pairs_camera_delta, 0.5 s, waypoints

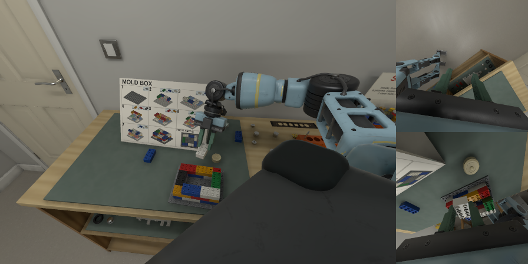R 27 52 613, -20 94 29, 90 29 -31, 30. L -441 211 136, 0 74 67, -56 -56 62, 46. Base. Head -37 42. Camera 571, 0 -74 -67

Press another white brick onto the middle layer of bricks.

R: position x=-75 y=+65 z=-71 rotation rx=-0.2 ry=-10.7 rz=-9.7 grip=-29 | L: position x=+0 y=+0 z=+0 | base forward=+0 left=+0 turn_left=+0.0 | head pan=+0.1 tilt=+0.0
